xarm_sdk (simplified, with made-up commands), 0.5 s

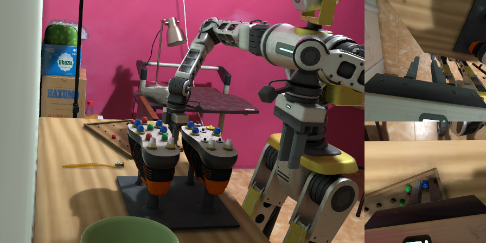R 255 -380 803, 0 0 -100, -9 100 0, 18. L 330 359 1047, 0 0 -100, -14 -99 0, 30. Base. Camera 892 1043 1350, -41 -87 -28, -91 39 12
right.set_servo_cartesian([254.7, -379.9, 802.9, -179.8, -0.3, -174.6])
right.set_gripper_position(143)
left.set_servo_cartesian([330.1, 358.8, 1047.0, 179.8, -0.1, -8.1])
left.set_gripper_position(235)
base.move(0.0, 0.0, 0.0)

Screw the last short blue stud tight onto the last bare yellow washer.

right.set_servo_cartesian([257.7, -356.4, 867.6, -179.8, 0.0, -148.9])
right.set_gripper_position(106)
left.set_servo_cartesian([330.0, 358.8, 1047.0, 179.8, -0.1, -8.1])
base.move(-0.1, 0.0, 0.0)
